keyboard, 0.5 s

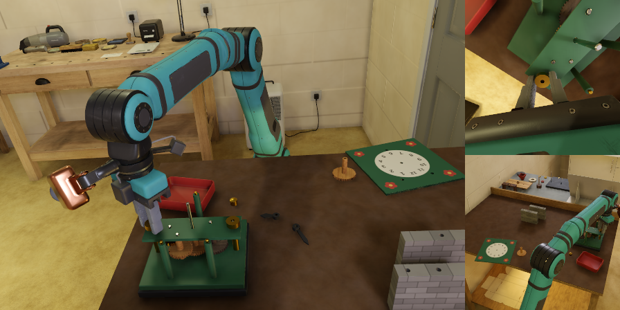R -201 449 531, 0 100 0, 75 0 -67, 25. Base. Camera 1453, -5 51 86, 99 10 0

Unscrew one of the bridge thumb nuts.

> q58 x9
